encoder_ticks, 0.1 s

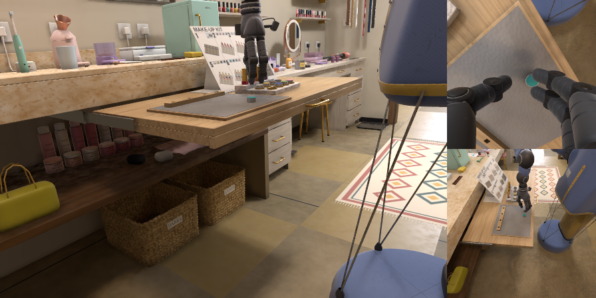R joints 116 15 -106 127 -67 15 76, 521 66 900, -2 2 -100, -59 81 2, 29, tips 0 -26 177, 15 25 178, -15 25 179. Torso joints 566. Base. Camera 164 985 987, 44 -84 -31, -89 -44 -7
3366,2214,841,3490,1291,2221,2910,29,0,-26,177,15,25,178,-15,25,179,566,0,0,2048

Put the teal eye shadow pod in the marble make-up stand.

3353,2187,841,3473,1298,2206,2921,29,0,-27,177,15,25,178,-15,26,178,566,0,0,2048
